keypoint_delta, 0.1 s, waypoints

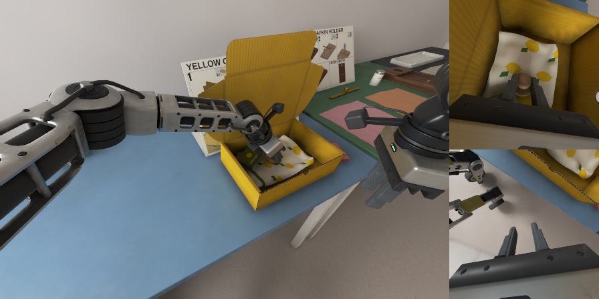R 274 285 187, 0 100 -1, 33 0 94, 30. L 161 395 407, 52 81 27, 45 0 -89, 26. Base. Head 3 43. Camera 437, 0 68 73, 100 0 0

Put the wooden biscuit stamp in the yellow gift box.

R501501500499500502499500502 L500500500511500478489500522 B500500500 E499500
